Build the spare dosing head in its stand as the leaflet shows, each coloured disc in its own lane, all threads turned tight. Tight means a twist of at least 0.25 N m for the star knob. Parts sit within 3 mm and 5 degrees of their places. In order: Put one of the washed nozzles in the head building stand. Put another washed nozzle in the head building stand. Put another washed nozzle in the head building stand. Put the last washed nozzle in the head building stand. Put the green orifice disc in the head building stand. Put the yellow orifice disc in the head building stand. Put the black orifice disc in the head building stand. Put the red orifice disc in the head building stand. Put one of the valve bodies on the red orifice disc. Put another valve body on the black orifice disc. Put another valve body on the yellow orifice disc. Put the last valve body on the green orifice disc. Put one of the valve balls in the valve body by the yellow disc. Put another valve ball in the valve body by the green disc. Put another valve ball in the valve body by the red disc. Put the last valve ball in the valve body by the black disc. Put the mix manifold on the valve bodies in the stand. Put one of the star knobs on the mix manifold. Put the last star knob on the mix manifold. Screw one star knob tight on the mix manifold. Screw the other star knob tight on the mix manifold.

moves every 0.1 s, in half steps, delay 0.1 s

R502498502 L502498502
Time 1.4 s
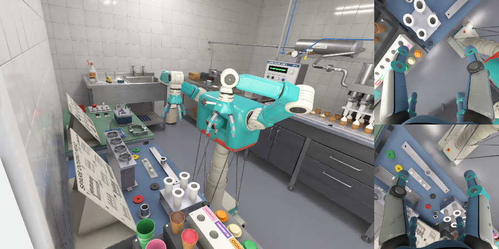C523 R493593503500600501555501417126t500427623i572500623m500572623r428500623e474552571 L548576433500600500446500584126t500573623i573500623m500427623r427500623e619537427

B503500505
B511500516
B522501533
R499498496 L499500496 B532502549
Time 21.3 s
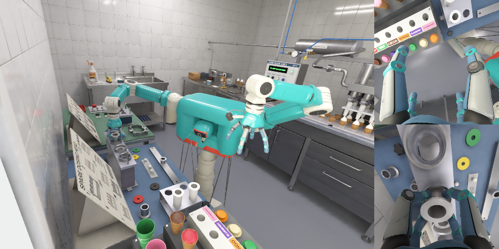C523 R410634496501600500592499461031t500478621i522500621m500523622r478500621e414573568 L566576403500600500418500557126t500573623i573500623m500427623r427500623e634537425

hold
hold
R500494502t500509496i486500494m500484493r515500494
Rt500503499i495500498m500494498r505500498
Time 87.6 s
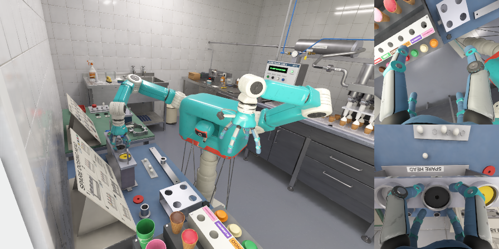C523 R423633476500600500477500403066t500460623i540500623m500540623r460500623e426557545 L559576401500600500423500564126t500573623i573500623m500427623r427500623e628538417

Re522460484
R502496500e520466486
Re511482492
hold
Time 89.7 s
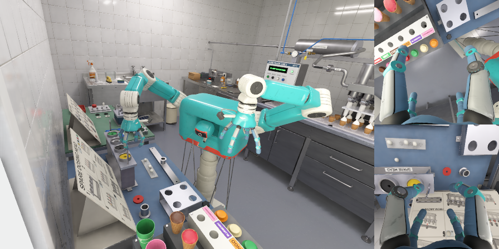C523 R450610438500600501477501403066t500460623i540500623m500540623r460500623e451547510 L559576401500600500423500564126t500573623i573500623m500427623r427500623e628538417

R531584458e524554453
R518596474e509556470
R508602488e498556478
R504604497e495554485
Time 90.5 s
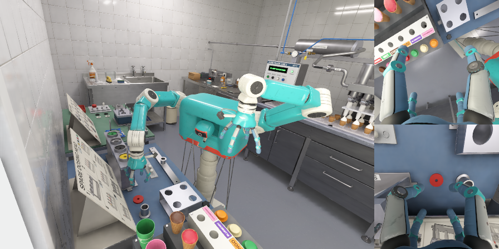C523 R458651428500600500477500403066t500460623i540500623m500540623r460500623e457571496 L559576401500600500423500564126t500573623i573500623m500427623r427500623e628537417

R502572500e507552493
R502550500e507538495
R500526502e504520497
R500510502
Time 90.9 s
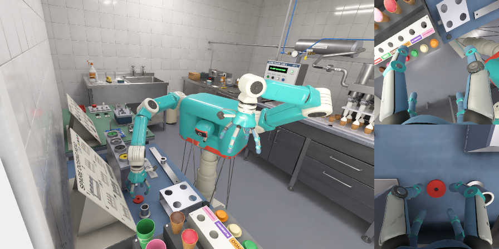C523 R458668428500600500477500403066t500460623i540500623m500540623r460500623e458583493 L559576401500600500423500564126t500573623i573500623m500427623r427500623e629537417

R500500500
hold
hold
hold
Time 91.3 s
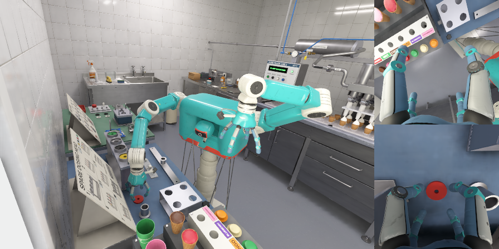C523 R458670428500600500477500403066t500460623i540500623m500540623r460500623e458584493 L559576401500600500423500564126t500573623i573500623m500427623r427500623e628538417

R501518504
R503538504
R503542504
R500534502
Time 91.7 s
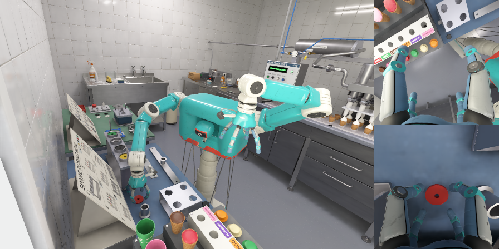C523 R458676428500600500477500403066t500460623i540500623m500540623r460500623e459588493 L559576401500600500423500564126t500573623i573500623m500427623r427500623e628538417

R500520502
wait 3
Rt500505500i495500500m500495500r505500500
hold
Rt500505500
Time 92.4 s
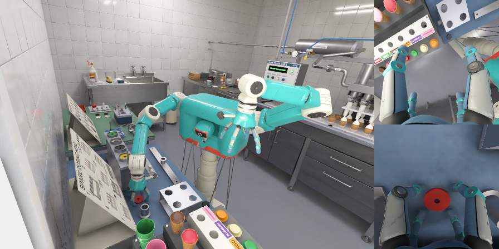C523 R458679428500600500478500403065t500461623i540500623m500539623r460500623e459592493 L559576402500600500423500564126t500573623i573500623m500427623r427500623e628538417

Rt500505500i495500500m500495500r504500500
Rt500505500i495500500m500495500r504500500
Rt500505500i495500500m500495500r504500500
Rt500505500i495500500m500495500r504500500
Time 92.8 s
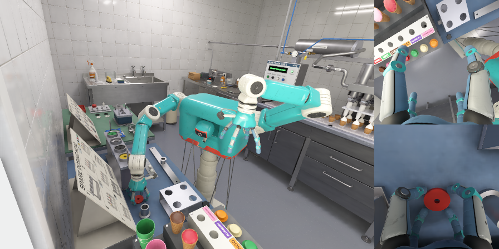C523 R458679428500600500478500403052t500468623i533500623m500533623r467500623e459592493 L559576402500600500423500564126t500573623i573500623m500427623r427500623e628538417

Rt500505500i495500500m500495500r504500500
Rt500505500i495500500m500495500r504500500
Rt500500499i501500500m500499500r504500500
Rt500503499i496500499m500495499
Rt500506498i491500497m500491497r507500498
hold
Ri492500498
hold
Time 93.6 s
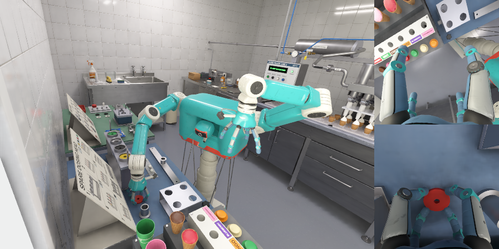C523 R458679428500600500478500403046t500470623i530500623m500530623r470500623e460592493 L559576401500600500423500564126t500573623i573500623m500427623r427500623e628538417

hold
R502476502
R502450502
R500418500e487436508
R503400504e487424508
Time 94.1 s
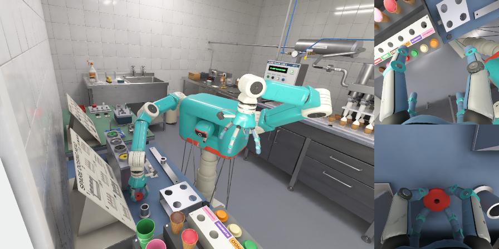C523 R458670428500600500478500403046t500470623i530500623m500530623r470500623e458584494 L559576401500600500423500564126t500573623i573500623m500427623r427500623e628537417

R503388504e488424514
R502388502e493432516
R500386502e497432519
R500386502e503436516
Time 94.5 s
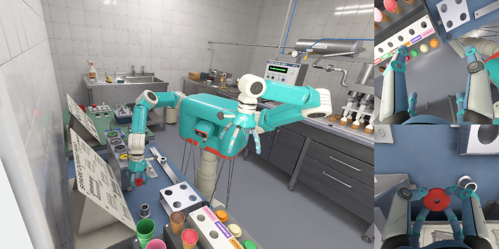C523 R458649428500600500477500403046t500470623i530500623m500530623r470500623e456572496 L559576401500600500423500564126t500573623i573500623m500427623r427500623e628538417

R501390504e505444515
R499390504e507446517
R493392516e499446527
R483396529e488446535
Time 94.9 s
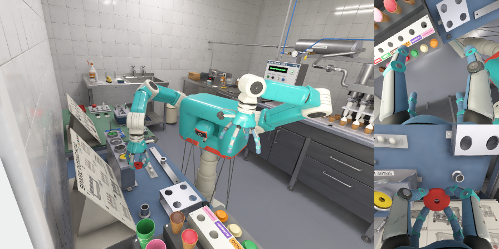C523 R457622430500600500477500403046t500470623i530500623m500530623r470500623e457555501 L559576401500600500423500564126t500573623i573500623m500427623r427500623e628537417

R466414551e473446552
R453432567e461448566
R443458579e453458576
R438476584e448470582
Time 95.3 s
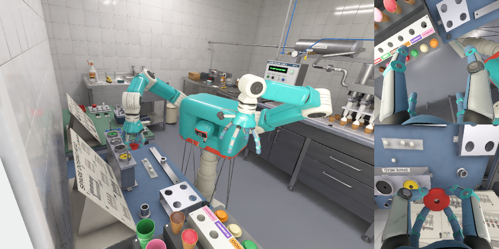C523 R448608443500600500477500403046t500470623i530500623m500530623r470500623e449544515 L559576401500600500423500564126t500573623i573500623m500427623r427500623e628537417

R437494589e448480584
R437504590e452488584
R439510588e458496583
R439510588e462502582
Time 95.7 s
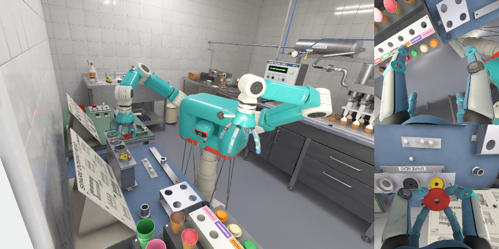C523 R434609462500600500477500403046t500470623i530500623m500530623r470500623e438541534 L559576401500600500423500564126t500573623i573500623m500427623r427500623e628538417

R436510587e466506581
R437512589e470508581
R437514590e474512582
R438516586e479516577
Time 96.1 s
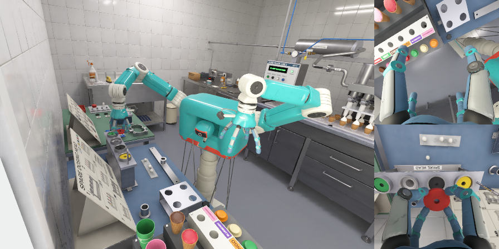C523 R422611479500600500477500403046t500470623i530500623m500530623r470500623e433542548 L559576401500600500423500564126t500573623i573500623m500427623r427500623e628537417

R445518577e485516566
R455520565
R471524542
R487526519
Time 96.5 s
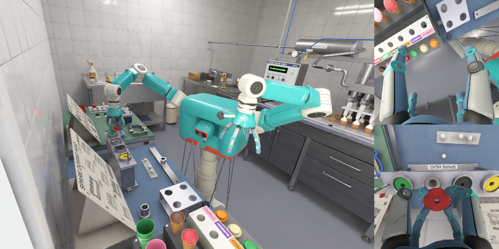C523 R411617496500600500477500403046t500470623i530500623m500530623r470500623e429547564 L559576402500600500423500564126t500573623i573500623m500427623r427500623e628537417

R497518507
R500508502
R500502502
R500500500
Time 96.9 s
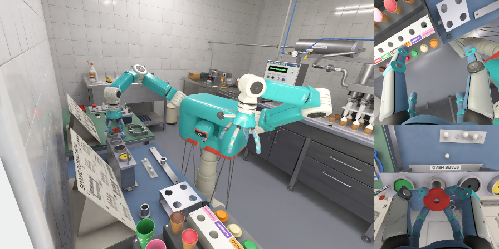C523 R410620496500600500477500403046t500470623i530500623m500530623r470500623e428548564 L559576401500600500423500564126t500573623i573500623m500427623r427500623e628537417

hold
R502498500
hold
hold
R502512502
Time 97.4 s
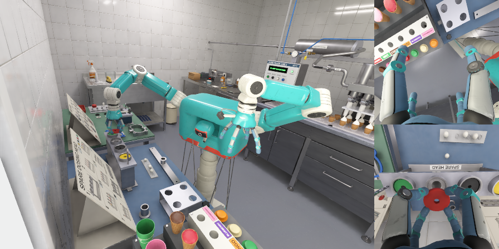C523 R410620496500600500477500403046t500470623i530500623m500530623r470500623e428548564 L559576401500600500423500564126t500573623i573500623m500427623r427500623e628537417

R502530502
R502544502
R500546502
R500538502i493499498m501492498r507499498e496508491
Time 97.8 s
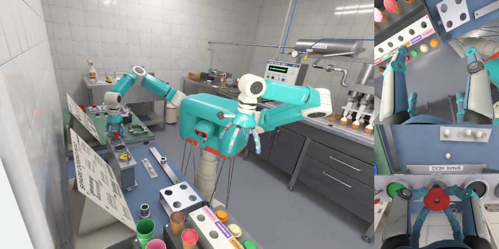C523 R410628496500600500477500403046t500470623i530500623m500530623r470500623e427550563 L559576401500600500423500564126t500573623i573500623m500427623r427500623e628537417

R500526502
R502510500
hold
hold
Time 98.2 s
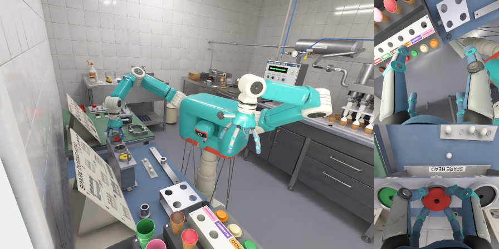C523 R410633496500600500477500403047t500470623i530500623m500530623r470500623e426551561 L559576401500600500423500564126t500573623i573500623m500427623r427500623e628538417

hold
Rt500503499i496500499m500496499r504500499
Rt500501500i499500500m500499500r501500500
R500496502t500498500i502500500m500502500r498500500
R500492502t500497500i503500500m500503500r497500500
R500476500500504500500t500497500i503500500m500503500r497500500
R497462496500512500500t500497500
R488462488500532500500m500502500r498500500
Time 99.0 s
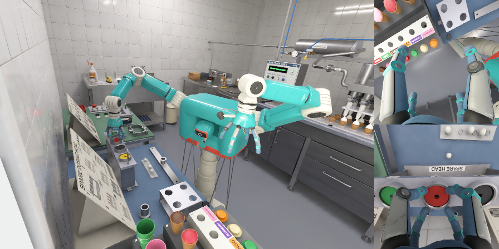C523 R410630496500600500475500403053t500467623i533500623m500533623r467500623e427550562 L559576401500600500423500564126t500573623i573500623m500427623r427500623e628538417

R478470480500552500500i501500500
R471482475500568500500
R469492473500576500500i501500500
R466500471500578500500
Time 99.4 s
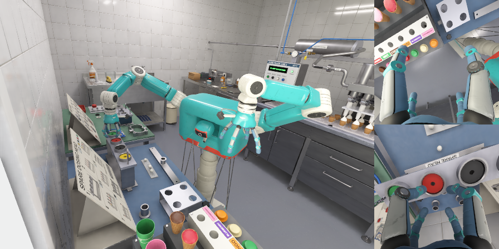C523 R406625492500600500444500417056t500466623i534500623m500534623r466500623e427550558 L559576401500600500423500564126t500573623i573500623m500427623r427500623e628538417

R466506469498578500500
R468514471498578500500
R468522471500576500500
R471536475500568498500e493536463
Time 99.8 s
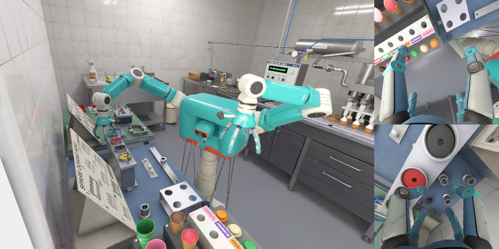C523 R398627486500600500407500463056t500466623i534500623m500535623r466500623e427552549 L559576401500600500423500564126t500573623i573500623m500427623r427500623e628538417

R476550478498560500500e490542467
R478570482498552500500e492546465
R483586485500544500500e495550460
R488594490500528500500
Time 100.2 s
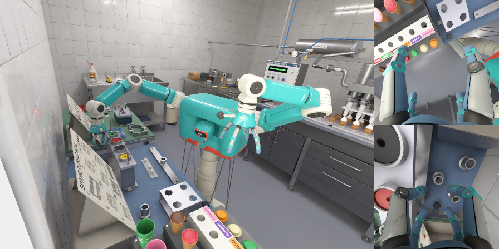C523 R392638480500600500400500509056t500466623i535500623m500535623r466500623e426561540 L559576402500600500423500564126t500573623i573500623m500427623r427500623e629538417

R493592495500514500500
R498572500
R500548502
R502526500498500502500
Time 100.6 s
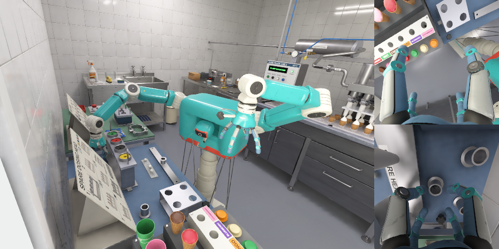C523 R390659479501600500403501523056t500466623i535500623m500535623r466500623e424574534 L559576401500600500423500564126t500573623i573500623m500427623r427500623e628538417

R502510500
hold
R500500502
hold
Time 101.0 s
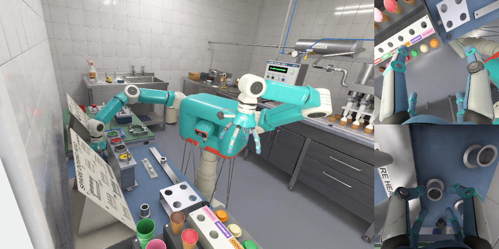C523 R390662479500600500403500523056t500466623i535500623m500535623r466500623e424575534 L559576401500600500423500564126t500573623i573500623m500427623r427500623e628537417

hold
hold
R505514503t500505500i495500500m500495500r505500500
R507534507
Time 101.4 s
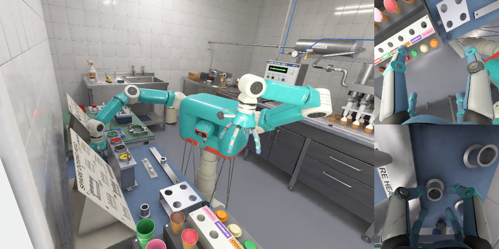C523 R390662479500600500403500523056t500466623i535500623m500535623r466500623e424575534 L559576401500600500423500564126t500573623i573500623m500427623r427500623e628537417

R507540507t500505500i495500500m500495500e501518492
R503532504t500505500i495500500m500495500r505500500
R500516500t500505500i495500500m500495500r505500500
Rt500505500i495500500m500495500
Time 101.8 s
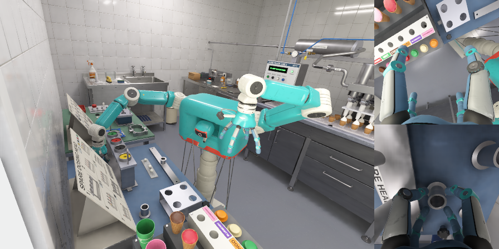C523 R391670480500600500403500523045t500471623i529500623m500529623r471500623e424578533 L559576401500600500423500564126t500573623i573500623m500427623r427500623e628538417

Rt500505500i495500500m500495500r505500500
Rt500505500i495500500m500495500r505500500
Rt500505500i495500500m500495500r505500500
Rt500501500i495500500m500494500r505500500
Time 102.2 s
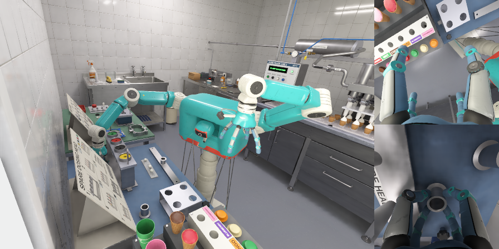C523 R391671479500600500403500523034t500477623i524500623m500524623r476500623e424579532 L559576401500600500423500564126t500573623i573500623m500427623r427500623e628538417

Rt500503498i496500498m500495498r504500498
Rt500510495i487500494m500486493r513500494
R500494502t500517492i478500488m500478488r521500489
R502472502t500518491i476500487m500475486r523500487
R502444502t500517492m500476487r523500488
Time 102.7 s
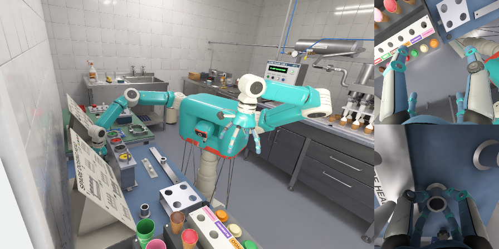C523 R391671480500600500403500523029t500479623i522500623m500522623r479500622e424578533 L559576401500600500423500564126t500573623i573500623m500427623r427500623e628538417

R502414500
R500394502
R502386502e505440519
R505384503e509440517
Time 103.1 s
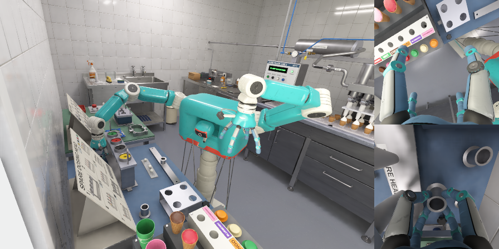C523 R391655480500600500403500523029t500479623i521500622m500522623r479500622e424570536 L559576401500600500423500564126t500573623i573500623m500427623r427500623e628538417

R507384505e513440518
R510386510e514442524
R520390519e512446534
R532394529e512446547
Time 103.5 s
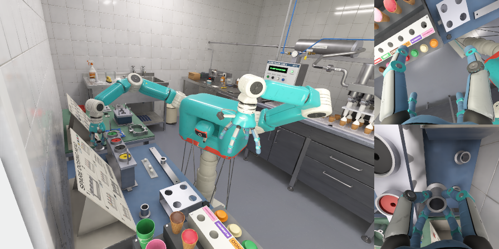C523 R393628481500600500403500523029t500479623i521500622m500522623r479500622e428553544 L559576401500600500423500564126t500573623i573500623m500427623r427500623e628538417

R546410543e506458568
R558430555
R561454558
R556476553
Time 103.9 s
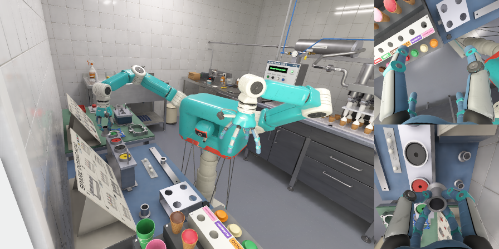C523 R402612489499600500403500523029t500479623i521500622m500522623r479500622e429547555 L559576401500600500423500564126t500573623i573500623m500427623r427500623e628537417

R539500534
R517518515
R505518503
R500508500
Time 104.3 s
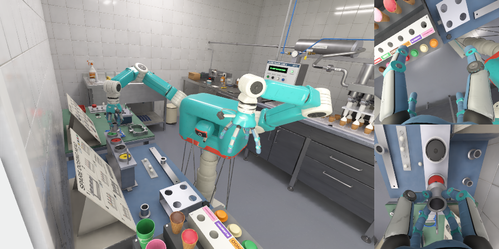C523 R410612496499600500403500523029t500479623i521500622m500522623r479500622e430545565 L559576402500600500423500564126t500573623i573500623m500427623r427500623e628537417

R502500502
R502498502
hold
hold
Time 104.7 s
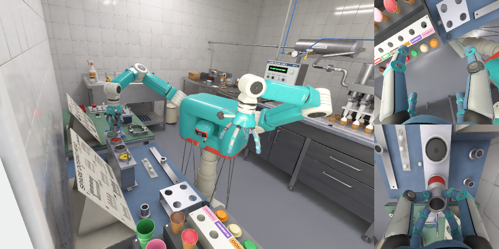C523 R410614496500600500403500523029t500479623i521500622m500522623r479500622e429546565 L559576401500600500423500564126t500573623i573500623m500427623r427500623e629537417

hold
hold
R502512500
R502530500
R502542500e496508491
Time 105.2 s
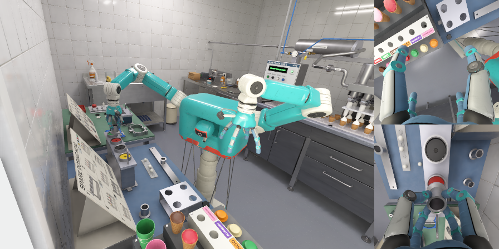C523 R410616496500600500403500523029t500479623i521500622m500522623r479500622e429547564 L559576401500600500423500564126t500573623i573500623m500427623r427500623e629537417

R502544500
R502534500
R500522502
R500508502
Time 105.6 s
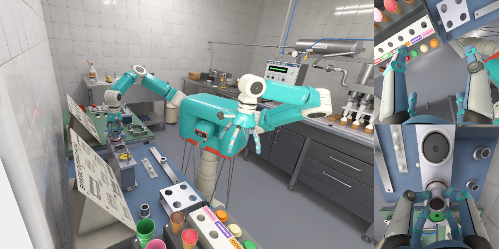C523 R410625496500600500403500523029t500479623i521500622m500522623r479500622e428549563 L559576401500600500423500564126t500573623i573500623m500427623r427500623e628538417

R502500502
R502496502
hold
R500496502t500513494i482499492m500482491r517499492
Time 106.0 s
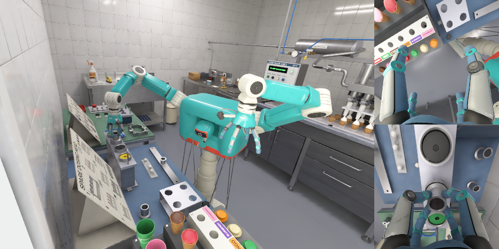C523 R410627496500600500403500523029t500479623i521500622m500522623r479500622e427549563 L559576401500600500423500564126t500573623i573500623m500427623r427500623e628538417

Rt500504498i494500498m500493498r506500498
R502494502t500499500i501500500m500501500r499500500
Rt500498500i502500500m500502500r498500500
R500490502t500497500i503500500m500503500r497500500
R500474502t500496500i504500500m500504500r496500500
